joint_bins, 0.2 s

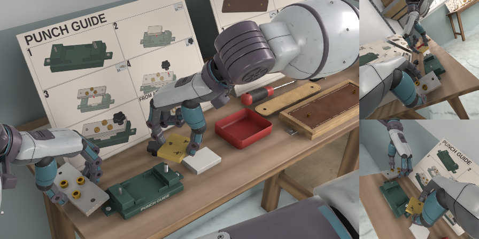R joints 94 28 -84 115 36 -75 60, 640 107 846, 1 -1 -100, 88 47 0, 28, tips 21 25 153, 22 90 155, 9 56 79. L joints 75 62 -58 90 118 -61 -71, 686 309 799, 1 -21 -98, -17 96 -21, 48, tips 22 -25 153, 34 -93 155, 9 -93 154. Torso joints 422. Camera 36 544 1442, 65 -48 -59, -58 -81 2

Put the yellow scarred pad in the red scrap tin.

131 144 126 130 143 154 96 26 128 128 128 128 128 128 128 128 128 127 128 128 128 128 128 127 71 127 128 128 128 128 128 128 128 128 129
